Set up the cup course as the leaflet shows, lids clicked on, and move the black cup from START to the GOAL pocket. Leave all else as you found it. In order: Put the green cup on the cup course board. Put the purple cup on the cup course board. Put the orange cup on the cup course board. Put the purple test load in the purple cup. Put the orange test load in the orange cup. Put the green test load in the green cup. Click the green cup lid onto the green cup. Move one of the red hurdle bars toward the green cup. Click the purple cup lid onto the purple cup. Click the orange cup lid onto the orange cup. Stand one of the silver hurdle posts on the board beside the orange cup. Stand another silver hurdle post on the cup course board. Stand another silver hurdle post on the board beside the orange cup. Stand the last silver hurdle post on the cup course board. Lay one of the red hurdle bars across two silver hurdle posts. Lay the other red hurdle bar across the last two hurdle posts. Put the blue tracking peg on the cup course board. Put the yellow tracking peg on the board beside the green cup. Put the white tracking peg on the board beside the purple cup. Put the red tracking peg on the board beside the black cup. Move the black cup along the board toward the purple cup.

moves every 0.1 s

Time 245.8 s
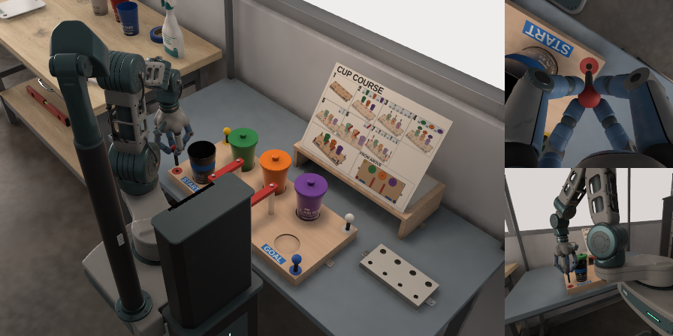C543 R437780581500600500453500588022t500480656i521500656m500520657r480500657e423673524

R500505498
R500505498
R500505499m501480489
R500505499m501480489
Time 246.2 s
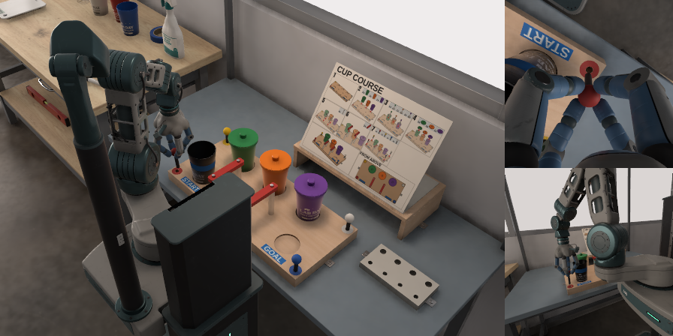C543 R437783580500600500453500588022t500480656i521500656m500520656r480500657e423673525

R500505498m501480489
R500506499
R500506500
R500506500m501480489
